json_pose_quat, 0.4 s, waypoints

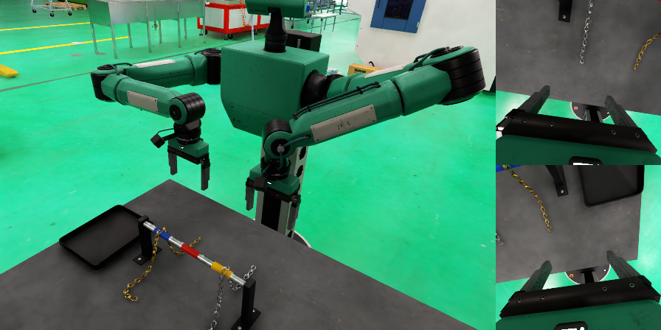R 500 14 150, 1 -1 -100, -1 -100 1, 110. L 494 282 149, 0 0 -100, 0 -100 0, 110. Camera 1076 581 668, -73 -47 -51, -57 82 6
{"right": {"position": [0.500, 0.014, 0.150], "rotation": [0.004, 1.000, -0.006, 0.004], "gripper": 0.110}, "left": {"position": [0.494, 0.282, 0.149], "rotation": [0.000, -1.000, -0.001, 0.000], "gripper": 0.110}}

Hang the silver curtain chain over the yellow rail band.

{"done": true}
